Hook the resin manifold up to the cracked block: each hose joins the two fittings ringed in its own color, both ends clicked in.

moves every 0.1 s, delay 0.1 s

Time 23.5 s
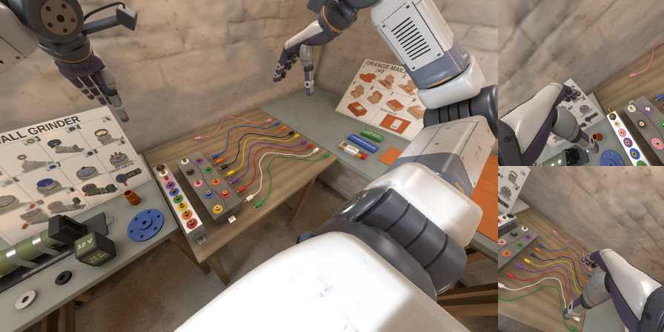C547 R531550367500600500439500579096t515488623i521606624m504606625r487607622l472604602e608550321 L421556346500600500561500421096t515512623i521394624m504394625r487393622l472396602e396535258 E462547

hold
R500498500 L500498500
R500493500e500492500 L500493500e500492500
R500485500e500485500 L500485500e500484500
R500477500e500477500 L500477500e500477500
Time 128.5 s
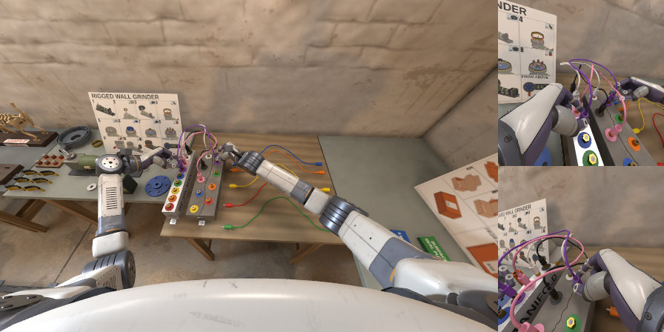C551 R466646374422562507500488599001t518535624i517559625m507545563r490543556l478542551e568617295 L427641360578563503500504400002t516466624i517442625m507455563r490457556l478458551e414632260 E500552

R501511503500492499500 L500509499499491500500
R501511502499495499500 L500509500499494500500
R500510501499500499500 L500508501499500500500
R499510499499507499500 L500508503499508500500
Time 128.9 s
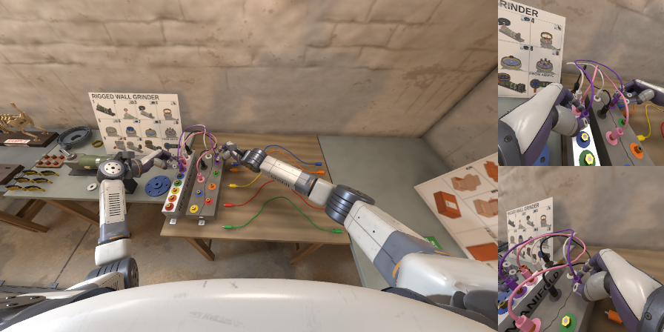C551 R466647375422562503493487599001t519535624i517559625m507545563r490543556l478542551e569612299 L427641360578562509508504400002t516465624i517442626m507455563r490457556l478458551e415634257 E500552

R499510499499510499500 L499508503499511501500
R499510500498509499500t500526489i504474488 L499508503499509501500
R500510501498506499500
L501507501499502500500
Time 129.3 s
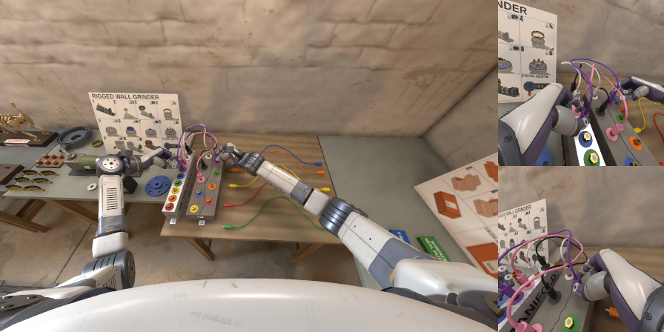C551 R466647375422562511504488599001t519535624i516559625m507545563r490543556l478542551e566620292 L427641360578563500497505400002t517465624i517442625m507455563r490457556l478458551e413631262 E500552

hold
R500510500499500498500t499526489
hold
R499509500
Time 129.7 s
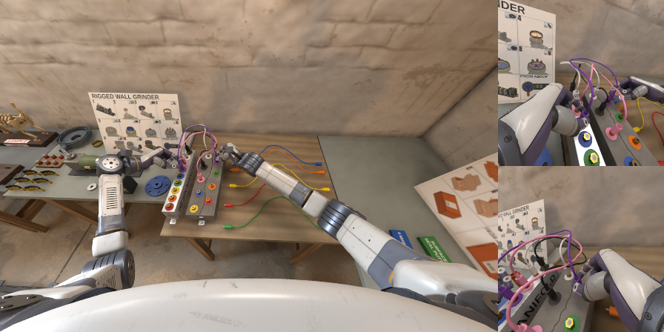C551 R466647375422562511505488599001t519535624i516559625m507545563r490543556l478542551e565620292 L427641360578562500496505400002t517465624i517442626m507455563r490457556l478458551e413631261 E500552

R499506501 L500505501
R499504501t498520492i504480492 L500503501t500481493i502521491
R500502501t499507498i501493498 L500502501t500493498i501507498
R500501500t501499500i499501500 L500501500t500501500i500499500
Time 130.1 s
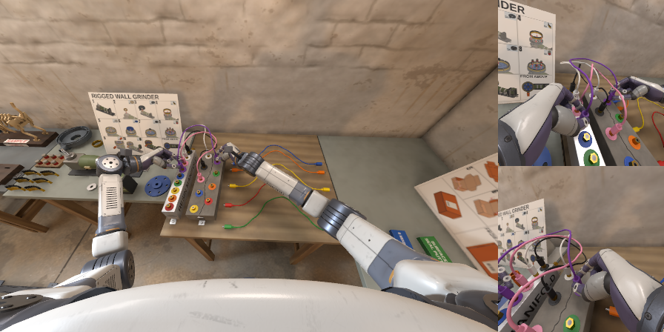C552 R466646374423563511505488599002t519535624i519559625m507545563r490543556l478542551e565620291 L427641360578562500496504400003t516466624i517442626m507455563r490457556l478458551e413631261 E500552

Rt500497500i497502500 L500501500t501503500i501497500
R500500501 Li500497500
R500498501t500499500 L500498500t500502500
R499494500 L500495500
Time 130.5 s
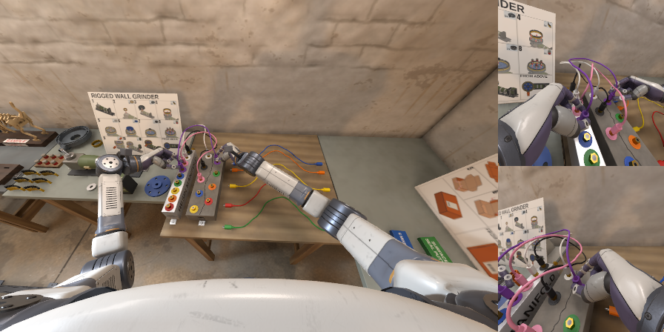C552 R466646374423563511505489599006t519532624i516561625m507545563r490543556l478542551e566620291 L427641359578563499496504400007t517469624i517438626m507455563r490457556l478458551e413631260 E500552

R499491500i499499500e502495504 L501491500t499500500i499499500m500501503r500501502l501501502
R499490500 L501490499m500501506r500501504l500501503
R499491501 L501492500t499500500r500503505l501502506
Rt499499500i500500499m500499503r500499502l500499502 L500496500i499499499m500500503r500501506l500501504
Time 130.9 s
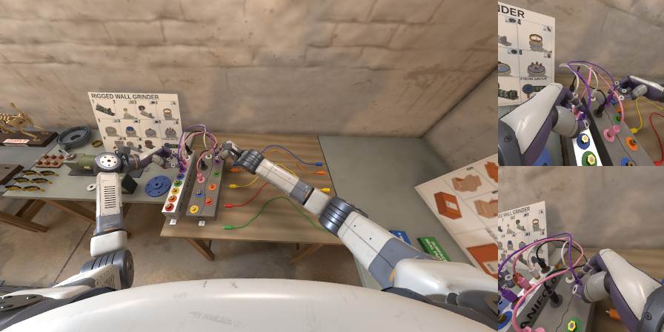C552 R466643374423563511505489599005t519532624i515561625m507545563r490543556l478542551e566619292 L427638359578563499496504400007t516469624i516437626m507456568r490460560l478460555e412631261 E500552

Rt498499500i500501500m500499504r500498504l500499503 Li499500500m500502504
Rt497498500i500502500m500499508r500498507l501498506 Lm499501505r500500504l500500502
R500500500l500499504
Rl500500503 Lm500500502r500500502
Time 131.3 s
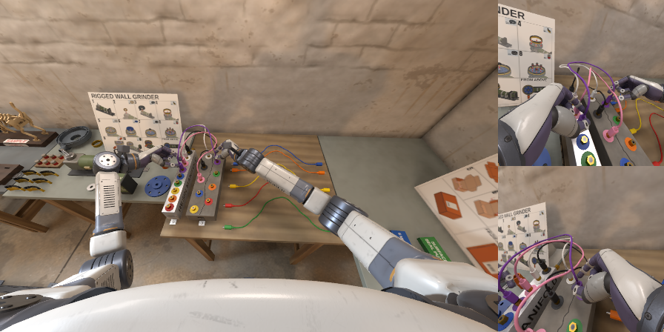C552 R466642374423563511505489599007t516531624i516563625m507543570r490541562l479540556e566618292 L427637359578563499496504400007t516469624i516437626m506457573r490460565l478461557e412631261 E500552

Rt499500500m499500502r500500502l500500502 Lm500499501l501500502
Rt499505500i500496500m499500504r500499503l501499503 Lt499497501i500506500
R499500499
Rt500505500i500495500 Lt500496500i501507499m500500501
Rt500504500i500495500 Lt500494500i501507500
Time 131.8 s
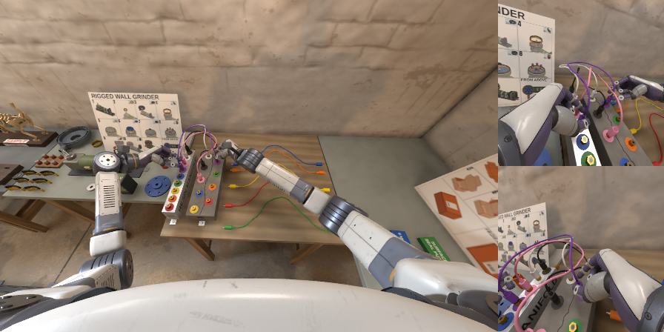C552 R466642374423563511505489599001t515535624i516559625m506544574r490540566l479539559e566618292 L427637359578563499496504400002t515466625i516443626m506456574r490460566l479461559e412631261 E500552

Rt500504500i501495500 Lt500494500i501506500
Rt500504500i501495500 Li500500499
Rt500501499i500498499 Lt500495499i501507498
R500501500t500507498i501492498m500500499r500500499l500500499 Lt501490497i502513496m500500498r500500498l500500499
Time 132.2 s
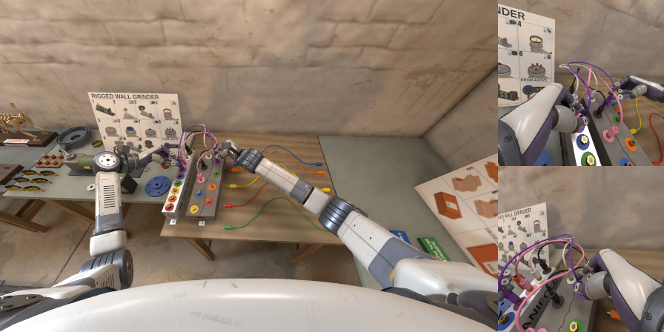C552 R466642374423563511505489599000t515537625i516556626m506544574r490540566l479539560e566618292 L427637359578563499496504400000t515463625i516444626m506457575r490460566l479461559e412631261 E500552

Rt501512496i502488496m500500497r500500497l500500497 Lt501487495i503516495m500500497r500500497l500500497
Ri502488496l501500497 Lm500500497
Rm500500497r500500497 Li502514495m500500497r500500497
Rm500500497r500500497l501501497 Lt500487496m500500497r500500497l501499498
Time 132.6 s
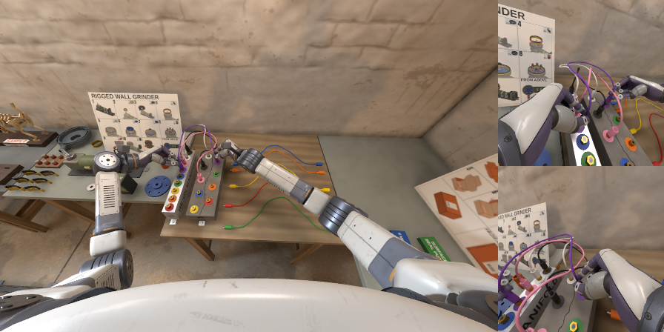C552 R466642374423563511505489599000t515537624i516555626m506544571r490540563l479539557e566618292 L427637359578563499496504400000t516464625i518447626m506456571r490460563l479461556e412631261 E500552

Rm500500497 Lm500500497l501499498
Rm500500497r500500497 L500501500m500500497r500500497l501499498
R500502500m501500497r500500497l500500498 L500502500m500500497l500500498
R501503501 L500503500m500500497r499499497l500500498
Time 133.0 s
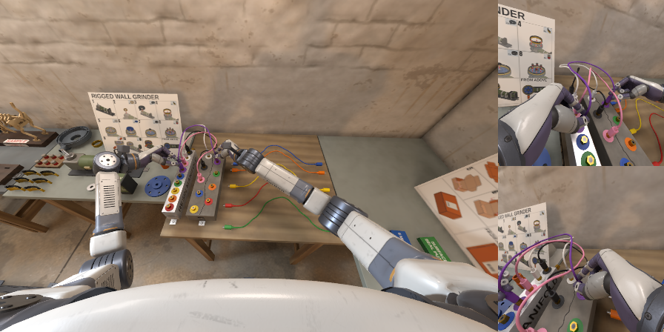C552 R466642374423563511505489599000t515537624i516555626m506544568r491540560l479540554e566619292 L427637359578563499496504400000t516464625i517447626m506456567r491460559l479459554e412631261 E500552

R501505501m500500497r500501497l500500498 L500505500
R501508501 L500507500m500500497l500499498
R501511501m500500497l500501499 L499510500
R501514501 L499512500m500499498r500499499
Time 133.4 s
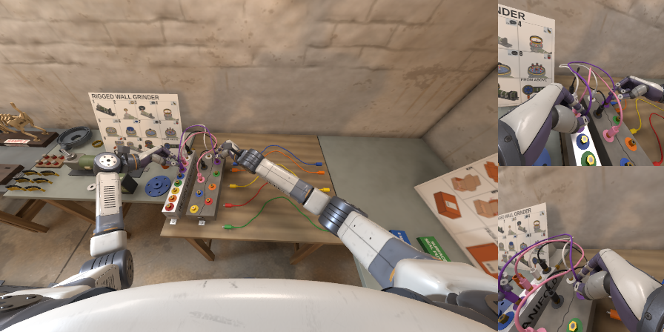C551 R466643375423562511504488599000t517538624i516555626m506544565r491541557l479540552e566619293 L427638360578562500496505400000t517464625i517447626m506456564r490459557l479459552e412631261 E500552

R500515502m500501498r499501499l500501499 L499513501
R500514502
Lr500499499l500500499
Rr500502499l500501500
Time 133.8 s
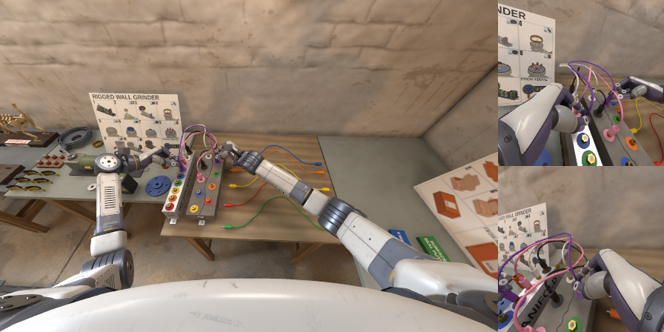C551 R466644375422562511504487599000t519538624i516555626m506545563r490542556l478541551e565619293 L427639360578562500496505400000t518464625i517447626m506455563r490458556l478459551e412631262 E500552

R500513502
L500511501
hold
L500511502
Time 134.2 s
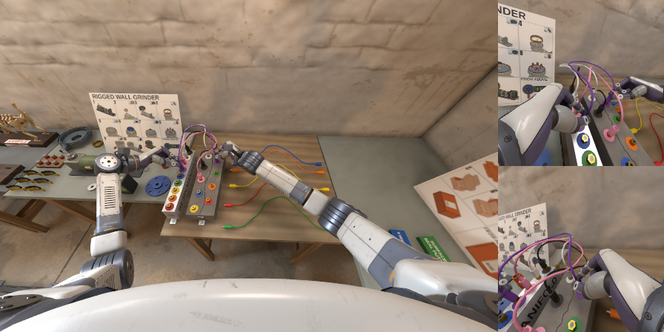C551 R466644375422562511505487599000t519538624i516555626m506545563r490543556l478542551e565619293 L427638360578562500496505400000t518464625i517447626m506455563r490457556l478459551e412631262 E500552

R500515503 L500511503
R499517503 L499511504
R500518503
R500518502 L499511503
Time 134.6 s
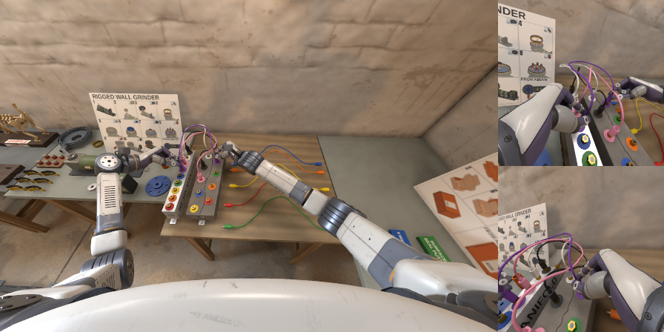C551 R465644376422561512504487599000t520539624i516556626m506545563r490543556l478542551e565619293 L426639361578562500496505400000t519464625i517447626m506455563r490457556l478459551e412631263 E500552

hold
hold
hold
R501519501 L499512503
